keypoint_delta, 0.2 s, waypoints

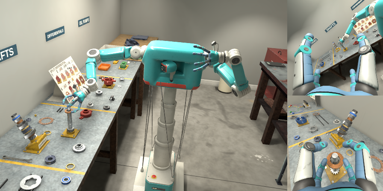R -425 754 1351, -59 44 -68, -32 64 70, 59, tips 0 -34 123, 33 0 123, 0 39 124, -39 0 124. L 316 392 1339, -98 14 12, 10 -12 99, 126, tips 0 73 123, 73 0 123, 0 -73 123, -73 0 123. Base. Camera 957, 3 43 90, 100 -6 0

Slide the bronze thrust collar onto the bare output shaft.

R499533501495510510505491490t500500500i501500500m500460483r540500483 L500500500 B500500500
